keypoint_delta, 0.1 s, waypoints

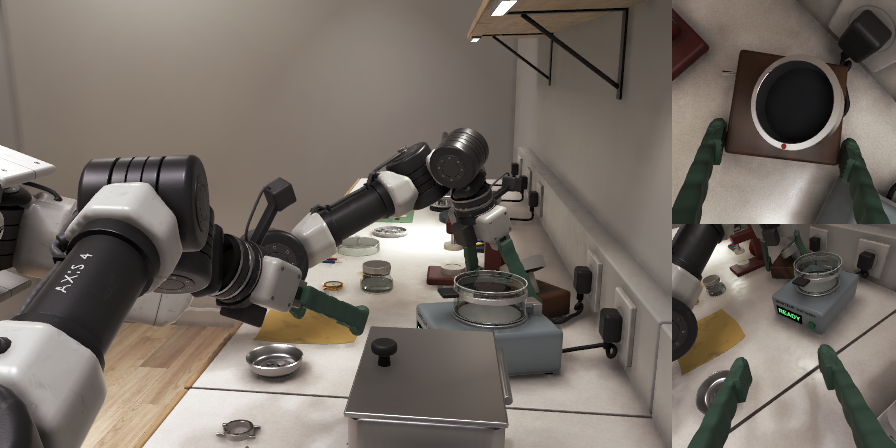R -18 281 745, 53 52 67, 78 0 -62, 75. L 269 367 1045, 34 93 16, 45 -1 -89, 122. Camera 410, 0 23 97, 100 2 0

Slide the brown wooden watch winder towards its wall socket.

R500502497500496503501496503 L502501494490502506511498489
